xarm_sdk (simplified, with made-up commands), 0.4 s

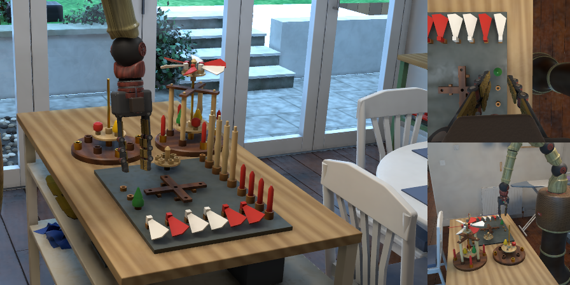R 494 -152 930, -5 -23 -97, -99 16 1, 40. Base. Camera -308 -1543 1561, 56 75 -33, 81 -58 5
arm.set_servo_cartesian([494.0, -152.3, 929.8, 179.3, -13.8, -99.0])
arm.set_gripper_position(258)
base.move(0.0, 0.0, 0.0)

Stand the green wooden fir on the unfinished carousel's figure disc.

arm.set_servo_cartesian([493.9, -163.0, 908.3, 179.8, -14.7, -100.9])
base.move(-0.1, 0.0, 0.0)
